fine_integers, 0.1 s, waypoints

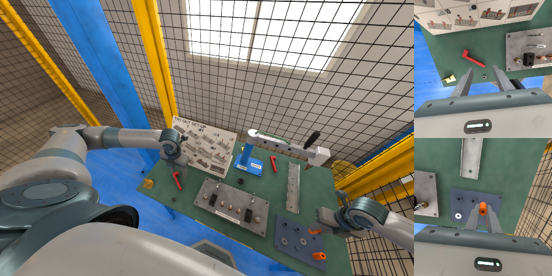R 419 -363 955, 0 0 -100, -1 -100 0, 21. L 402 304 1013, 1 1 -100, 0 -100 -1, 60. Base. Camera 127 30 1667, 63 26 -73, 39 -92 0
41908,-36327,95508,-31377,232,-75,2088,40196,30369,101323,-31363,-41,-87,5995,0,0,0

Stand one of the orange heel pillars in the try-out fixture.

43265,-29245,97508,-31403,70,-126,11,40235,30373,101291,-31367,-40,-77,5995,10,47,0
